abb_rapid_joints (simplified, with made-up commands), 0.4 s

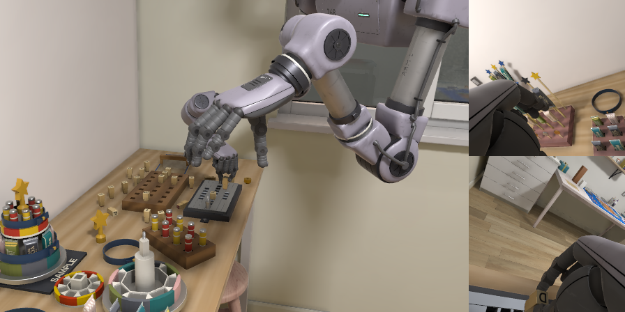R joints -14 27 98 60 -105 -120, 219 -347 99, -3 3 -100, -59 81 4, 3, tips 14 34 124, 22 59 125, 5 44 63, -12 42 56, -28 39 51. L joints 3 -5 138 -3 -94 -3, 439 260 394, 17 0 -99, -99 0 -17, 96, tips 15 12 123, 26 -105 124, 5 -106 125, -16 -106 122, -40 -102 103. Torso joints 749. Base. Camera 663 859 620, -34 -88 -33, -94 35 5
T_ROB_R: MoveAbsJ [-13.8,27.2,97.7,59.7,-104.5,-120.3], v10, fine, tool0;
T_ROB_R: g_MoveTo 2.8;
T_ROB_R: Set_thumb [14.5,33.9,124.2];
T_ROB_R: Set_index [21.5,59.4,125.0];
T_ROB_R: Set_middle [5.0,43.9,62.8];
T_ROB_R: Set_ring [-11.7,42.3,55.8];
T_ROB_R: Set_little [-27.6,39.4,51.3];
T_ROB_L: MoveAbsJ [3.0,-4.6,138.0,-3.4,-94.1,-3.3], v10, fine, tool0;
T_ROB_L: g_MoveTo 96.0;
T_ROB_L: Set_thumb [15.0,12.0,123.1];
T_ROB_L: Set_index [25.9,-105.4,124.4];
T_ROB_L: Set_middle [5.0,-106.2,125.3];
T_ROB_L: Set_ring [-16.1,-106.3,121.7];
T_ROB_L: Set_little [-39.7,-102.0,103.2];
Set_torso [749.4];
Set_base [0.0,0.0,0.0];

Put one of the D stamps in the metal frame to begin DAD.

T_ROB_R: MoveAbsJ [-11.1,23.1,91.4,53.1,-105.3,-127.0], v80, fine, tool0;
T_ROB_R: g_MoveTo 0.0;
T_ROB_R: Set_thumb [17.8,47.8,120.0];
T_ROB_R: Set_index [20.6,47.5,120.4];
T_ROB_R: Set_middle [5.0,43.9,62.7];
T_ROB_R: Set_ring [-11.6,42.3,55.7];
T_ROB_R: Set_little [-27.4,39.5,51.2];
T_ROB_L: MoveAbsJ [3.0,-4.5,138.0,-3.3,-94.1,-3.2], v10, fine, tool0;
Set_base [-0.1,-0.1,0.0];
